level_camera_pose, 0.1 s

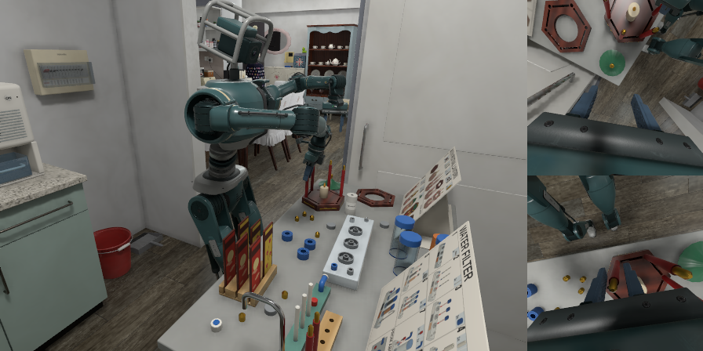R 193 491 1230, -20 98 10, 44 0 90, 30. L 325 324 1415, 0 100 0, -98 0 21, 60. Base. Camera 1436, 0 37 93, 100 -1 0
R548623558480598510544500590030 L581581604500600500402500521060 B500500500

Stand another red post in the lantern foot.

R548622558480598510544500590030
